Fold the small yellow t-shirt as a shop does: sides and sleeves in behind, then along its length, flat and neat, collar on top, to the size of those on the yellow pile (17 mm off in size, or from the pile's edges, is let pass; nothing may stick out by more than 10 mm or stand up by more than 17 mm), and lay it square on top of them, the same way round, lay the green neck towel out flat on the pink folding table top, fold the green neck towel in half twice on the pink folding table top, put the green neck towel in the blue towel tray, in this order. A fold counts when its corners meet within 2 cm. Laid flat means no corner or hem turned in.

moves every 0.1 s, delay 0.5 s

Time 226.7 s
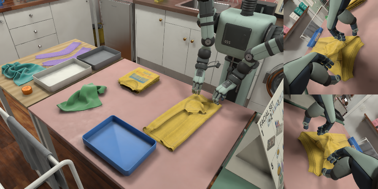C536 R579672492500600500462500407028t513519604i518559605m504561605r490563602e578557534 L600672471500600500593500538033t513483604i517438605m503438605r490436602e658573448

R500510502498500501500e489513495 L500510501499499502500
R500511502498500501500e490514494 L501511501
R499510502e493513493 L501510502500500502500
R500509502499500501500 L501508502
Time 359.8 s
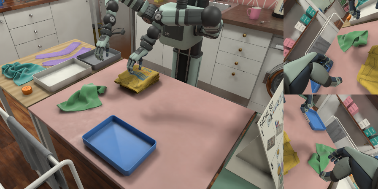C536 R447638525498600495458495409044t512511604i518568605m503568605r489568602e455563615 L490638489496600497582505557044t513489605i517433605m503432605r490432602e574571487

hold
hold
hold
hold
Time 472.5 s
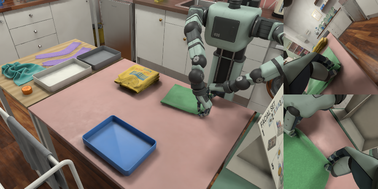C536 R575679457480597515578526443006t514533602i517551605m503552605r489547603e568601529 L594679487479597514581525448002t514467603i518452605m504452604r489456603e678596459

R499494503 L499494502500500499500
R500495503499500499500 L499495502i499509496r500501500
L499497501499500500500i499510496m500504498
Lm500505498
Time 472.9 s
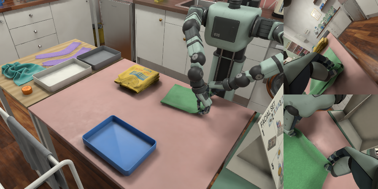C536 R575676458481597514578524442005t514533602i517551605m503552605r489547603e566598530 L593676488480597513582524447002t514467603i518452605m503453605r489456602e678593459

hold
hold
R500499502
L500499502
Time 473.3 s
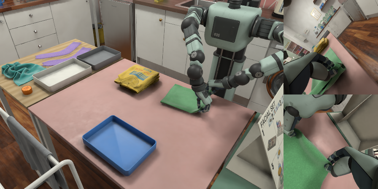C536 R574674458482598513578522442005t514534602i517551605m503552605r489547603e564596531 L593674488481597512582523447002t514466604i518452605m503453605r489457602e677592460

R499499501 Lt500486494
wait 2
R498496503 L499496502500500499500
R496492504499500499500 L497493504499500498500
R494490505 L495491505
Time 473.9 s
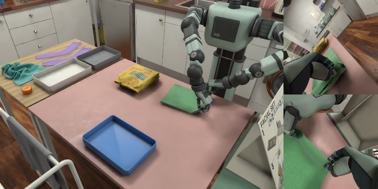C536 R574674458482598513578522442005t514534602i517551605m503552605r489547603e564596531 L593674488481597512582523447001t514466604i518452605m503453605r489457602e677591460

R494491506499500498500 L494491505499500498500
R494490506498500498500 L493491505498500498500
R493490506498501498500 L493490506498500498500
R492490507498501497500 L492490506498499497500e490494501
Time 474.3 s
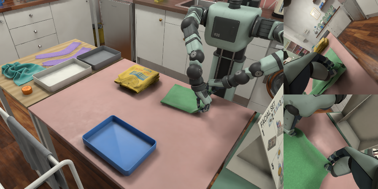C536 R574673458483598513579521442005t514534602i517551605m503552605r489547603e563594531 L592673489482598512582521447001t514466604i518452605m503453605r489457602e676590460

R492491507498500497500 L491491507498499497500
R490491508498500497500 L490492507498500497500
R489491508497500496500 L489491507498500497500
R488491509497500496500 L489491508498500497500
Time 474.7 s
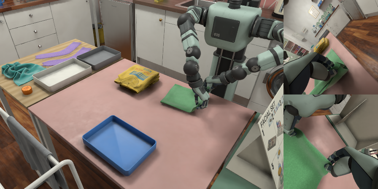C536 R571669460485598511579519442005t514534602i517551605m503552605r489547603e559591533 L590669490484598510583518447001t514466604i518452605m503453605r489457602e674588460

R488492510497500496500m501495498 L488492509497500496500r500501500
R487492510496500495500 L487492509497500496500
R486492510496500494500 L486493510497499496500
R486494510496500495500 L486495510497499496500
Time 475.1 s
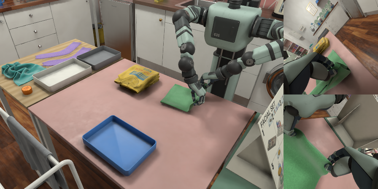C536 R567666462489599508579513441005t514534602i517551605m503552605r489547603e553588537 L586666492489599507584513447001t514466604i518452605m503453605r489457602e669584461

R487496510496500495500 L486496510497500496500
R486498510496500495500 L486498509497500496500
R486501510496500494500e485511512 L486500509497500496500
R487503510496500494500e485514512 L487502509497499496500
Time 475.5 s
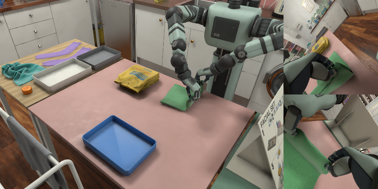C536 R561662466498600502580503440005t514534602i517551605m504552605r489547603e543586544 L580662496496600503585505447001t514467604i518452605m503453605r489458603e659578463

R487504510496500495500e487514511 L487504510498499496500
R487505509496500495500 L487505509498500496500
R488506509496500495500 L488505509497500496500
R488506509496500495500 L488506509497500496500
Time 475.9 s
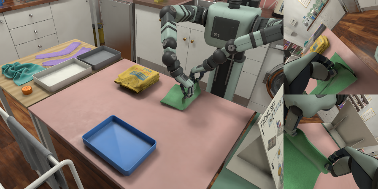C536 R555661469505600496580493440005t514534602i517551605m504552605r489547603e535588551 L573661500502600498585497447001t514467604i518452605m503454605r489458602e649575467

R489506509496500494500 L489506508498500496500
R490506508496500495500 L490506507498499497500
R491506507496500495500 L491507507497499497500e483507508
R492506506497500495500 L492507506498500497500
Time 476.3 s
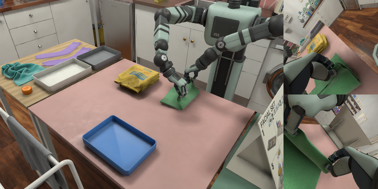C536 R549664473513599490579483441005t514535602i517551605m504552605r489547603e530593556 L568664503509599495585490448001t514467604i518452605m503454605r489458602e639575471

R492507506497500496500 L492507506498500497500
R493507505497500496500 L493507505498500497500
R494507505497500496500 L494506505498500498500
R495506505497500497500 L495506504498500498500
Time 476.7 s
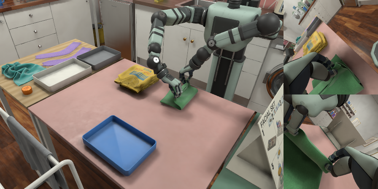C536 R545666476520597484578475442004t514535602i517551605m504552605r489547603e527596560 L563666506514599492585484449001t514467604i518452605m503454604r489458602e632575475

R496506504498500497500 L496505503499500498500
R498503503 L498503502
hold
hold
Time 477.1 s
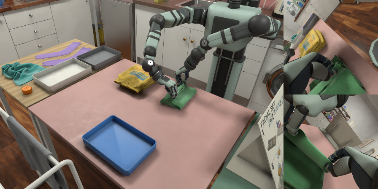C536 R541670478527594480576467444004t514535601i517551605m504552605r489547603e525602563 L560670508518598489584478450001t514467604i518452605m503454604r489458602e625578479

R502499500
hold
hold
R502499500 L502499500
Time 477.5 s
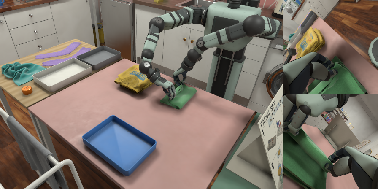C536 R539672479530593478574463445004t514535601i517551605m504553605r489547603e524606564 L558672509521597488583476450001t514467604i518452605m503454604r489458602e621579482

R503499499 L503499500
R503499499
hold
R502499500
hold
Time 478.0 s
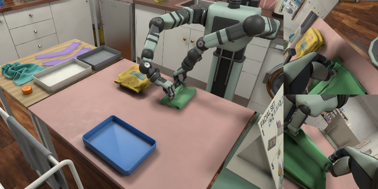C536 R539672479530593478574463445004t514535601i517551605m504553605r489547603e524606564 L558672509521597488583476450001t514467604i518452605m503454604r489458602e622579481

R501499500499500500500
R501500501 L501500500
R500501502 L500502500499500499500
R499502502499500499500 L500503501
R499502502 L499503502
R499503502499500499500 L499503501
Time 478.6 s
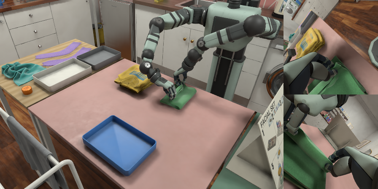C536 R540672478530593478574463445004t514535601i517551605m504553605r489547603e524606564 L558672509520597488583476450001t514467604i518452605m503454604r489458602e622579481

R499502501 L499503501500500499500
R499502501500501499500 L499503501
R500502502499500498500 L500502501499499499500
R499503502 L500502501
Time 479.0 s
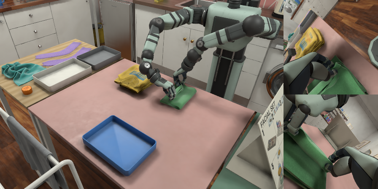C536 R539672479531592477574461445004t514535601i517551605m504553605r489547603e524607564 L558672509521597487583475450001t514467604i518452605m503454604r489458602e621579482

R499503502 L499502501
R500502502 L499503501
R500501501499500499500 L500502501
R501500501
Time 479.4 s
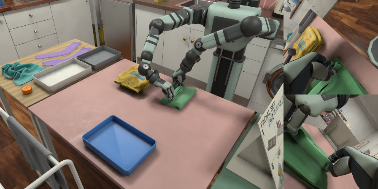C536 R538674479532592476573460445004t514535601i517551605m504553605r489547603e524609564 L557674509523597487583474450001t514467604i518452605m503454604r489458602e619581483

hold
hold
R501499500501501501500
R501499501502501502500 Lt500487495i499508497m501503499r500499500
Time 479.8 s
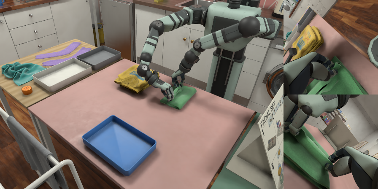C536 R538675480533591475573458446004t514535601i517551605m504553605r489547603e525611564 L556675510523596486583473451001t514467604i518452605m503454604r489458602e618581484

R501498501502500503500t500508498m500495498 L501499500501500502500t500494498i499504499m501500500r500496500
R501498501502500504500t500507498i500491497 L501498501502500503500t499502500i500499500m500497500r500493500
R501498500503500504500t500506498i500492497 L501498501502500503500t499504501i500498501m500497501r500493500
R501498501503500504500t500502499i500494498m500496498r500501500 L500498501501500503500t499507500i500496500m500494500r500493500
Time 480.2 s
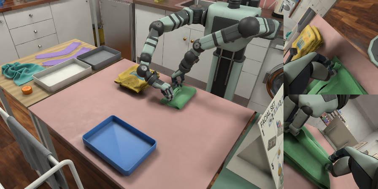C536 R537675480534590474573457446004t514535601i517551605m504553605r489547603e524611564 L556676510523596486583473451001t514467604i518452605m503454604r489458602e618582484

R501497501503500504500t499496501i500499499m500499499r500504500 L500498500501500503500t499504500i500498500m500497500r500497500
R501498501503500504500t499489503i500504500m500502500r500507499 L501498500502500503500t500505500i500496500m500495500r500495500
R501498501502499503500t499491502i500503500m500501499 L501498501t500501500i500498500m500499500r500498500
R501498501502500503500t499489502i500506501m500504500r500507500 L501498501501500502500t500504500i500496500m500496500r500495500
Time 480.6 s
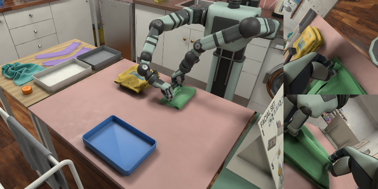C536 R537675480530592477574462445004t514535602i518551605m503553606r489547603e524609564 L556675510521597488584476451003t514468604i517452605m504453605r489455602e619582483

R500498501503500504500t500496500i500502500m500501500r500503500 L500498501501500503500t500501500i500499500m500499500r500498500
R501497501503500504500t500496500i500504500m500504500r500505500 L500498501502500503500t500505500i500496500m500496500r500495500
R501497501503500504500t500500499i500501500m500501500r500501500 L501498501502500503500t500501500i500498500m500499500r500499500
R501498501503500504500t500497500i500504500m500504500r500504500 L501498501t500505500i500495500m500495500r500496500
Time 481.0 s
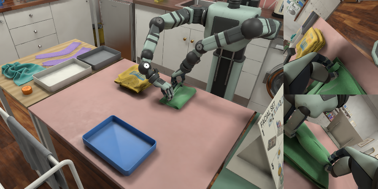C536 R537675480524595482576469443013t513528604i518553605m503554605r489551602e525604563 L555675510517598490585481450014t513474604i518448605m503447605r489447602e621582481

R501497501503500504500t500499500i500501500m500502500r500502500 L501498501501500502500t500501500i500499500m500499500r500499500
R501497501503500504500t500495500i500504500m500505500r500505500 L500497500501500503500t500504500i500496500m500496500r500496500
R501498501502500504500t500495500i500505500m500505500r500505500 L500497500501500502500t500506500i500495500m500495500r500495500
L501498501501500501500t500505500
